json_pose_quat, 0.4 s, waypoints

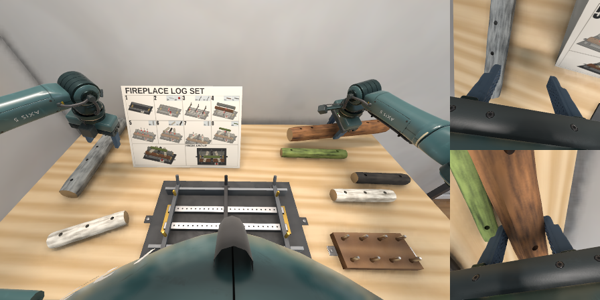R 652 -414 100, 34 -15 -93, 94 14 32, 54. L 505 419 147, 14 30 -94, 1 -95 -30, 72. Base. Head 2 46. Camera 110 2 528, 69 2 -72, 3 -100 0
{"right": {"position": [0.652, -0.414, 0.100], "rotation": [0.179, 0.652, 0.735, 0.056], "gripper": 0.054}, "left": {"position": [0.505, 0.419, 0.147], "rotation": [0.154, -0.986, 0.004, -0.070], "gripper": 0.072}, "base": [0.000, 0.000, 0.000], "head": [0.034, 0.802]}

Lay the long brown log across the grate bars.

{"right": {"position": [0.548, -0.398, 0.137], "rotation": [0.126, 0.468, 0.875, 0.007], "gripper": 0.045}, "left": {"position": [0.540, 0.484, 0.153], "rotation": [0.181, -0.980, 0.004, -0.086]}}
